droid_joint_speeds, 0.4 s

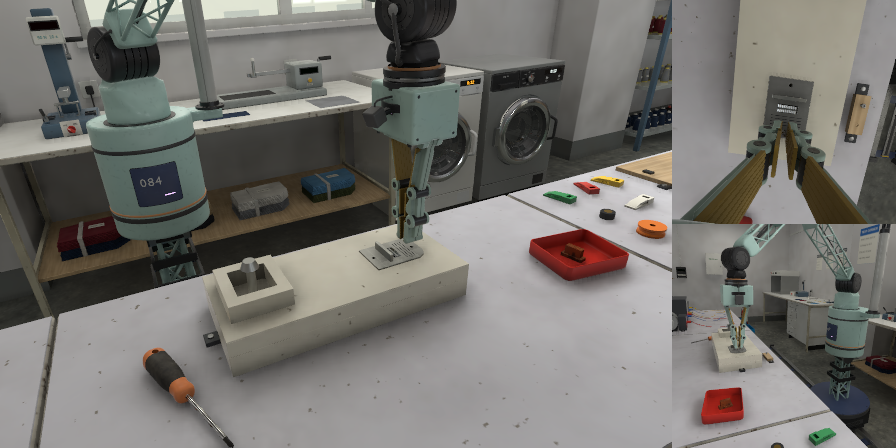R joints -23 52 79 0 49 113, 883 361 105, 0 0 -100, -100 0 0, 7. Torso joints 146. Camera 1455 -29 461, -82 36 -45, 43 90 -5

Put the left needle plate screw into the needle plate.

[0.00, 0.02, 0.00, 0.00, -0.02, 0.00, 1.00, 0.000]
